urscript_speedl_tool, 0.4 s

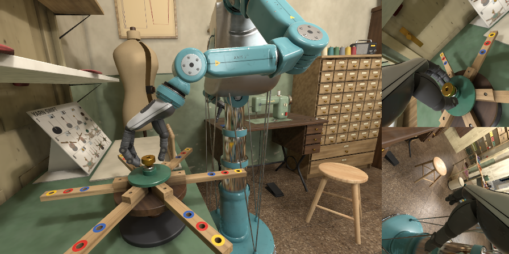R 215 249 1152, -3 96 -28, 100 4 3, 96, tips 15 -12 123, 21 106 124, 4 106 125. L -106 162 387, 1 100 1, 97 -1 23, 40, tips 16 -19 124, 24 -74 126, 7 -74 126. Base. Camera 329, -1 24 97, 100 5 0

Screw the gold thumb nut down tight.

speedl(in_tool([0.000, 0.000, 0.000, 0.00, 0.00, 0.00]), a=5) # right
rq_move(0) # right
set_thumb([0.000, 0.000, 0.000]) # right
set_index([0.000, 0.000, 0.000]) # right
set_middle([0.000, 0.000, 0.000]) # right
speedl(in_tool([-0.001, -0.001, -0.002, 0.00, 0.01, -2.06]), a=5) # left
rq_move(149) # left
set_thumb([0.000, 0.000, 0.000]) # left
set_index([0.000, 0.000, 0.000]) # left
set_middle([0.000, 0.000, 0.000]) # left
set_base([0.000, 0.000, 0.000])
